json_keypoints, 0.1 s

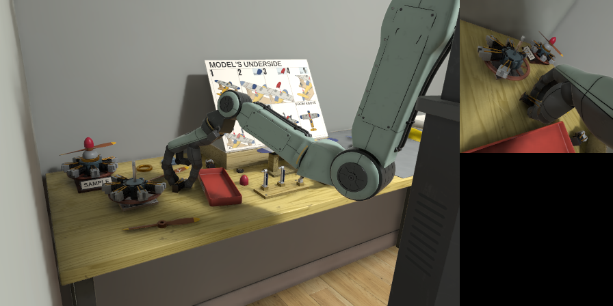R 476 357 824, 6 8 -100, 56 82 10, 28, tips 19 33 149, 31 80 150, 8 80 150, -14 48 79. Camera -414 446 1196, 92 -23 -31, -24 -97 2
{"arm": {"points": [468.8, 346.9, 943.6, 462.4, 336.9, 821.8, 489.2, 376.1, 826.6], "thumb": [19.4, 33.0, 148.7], "index": [31.1, 79.8, 150.1], "middle": [7.8, 79.8, 149.8], "ring": [-13.6, 48.4, 79.4]}}

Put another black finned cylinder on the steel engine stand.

{"arm": {"points": [468.8, 346.8, 943.7, 465.1, 340.7, 822.4, 486.8, 372.3, 826.2], "thumb": [19.4, 37.9, 148.7], "index": [31.1, 74.2, 150.1], "middle": [7.8, 75.2, 149.8], "ring": [-13.6, 48.5, 79.0]}}
